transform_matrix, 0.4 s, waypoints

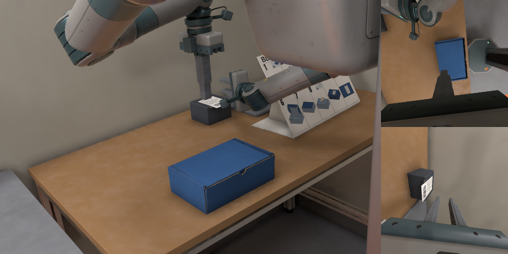R 850 -346 945, 96 -24 -11, 12 1 99, 28. L 569 -83 1043, -1 0 -100, -100 -7 1, 0. Base. Camera -343 500 1402, 80 -46 -38, -53 -84 -10
right matrix: 0.238 0.121 0.964 0.850 0.970 0.012 -0.241 -0.346 -0.041 0.993 -0.115 0.945; gripper: 0.028
left matrix: 0.067 -0.998 -0.007 0.569 -0.998 -0.067 0.000 -0.083 -0.001 0.006 -1.000 1.043; gripper: 0.000
base: 0.000 0.000 0.000

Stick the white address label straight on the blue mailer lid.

right matrix: 0.238 0.122 0.964 0.854 0.970 0.012 -0.241 -0.346 -0.041 0.993 -0.115 0.862
left matrix: 0.067 -0.998 -0.007 0.569 -0.998 -0.067 0.000 -0.083 -0.001 0.007 -1.000 0.961
